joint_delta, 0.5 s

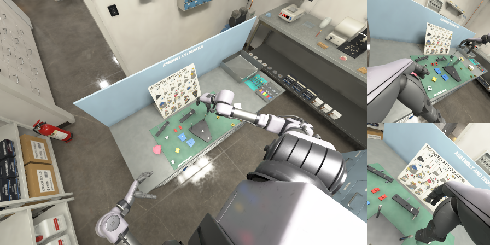R joints -24 50 113 28 -48 28, 395 -459 235, 0 0 -100, 100 -5 0, 70, tips 15 4 125, 24 89 126, 5 89 125, -11 40 66, -27 38 59. L joints -14 6 120 60 -90 8, 298 94 244, -50 -67 -55, -86 47 21, 96, tips 15 12 123, 26 -105 124, 5 -106 125, -16 -106 122, -40 -102 103. Torso joints 752. Base. Head -48 66. Camera 200 -44 962, 27 -30 -91, -74 -67 0

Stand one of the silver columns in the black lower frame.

R536457319516600452479t500508500i499490500m500489500r500500499l500499500 Li500500500m500500500 B500500500
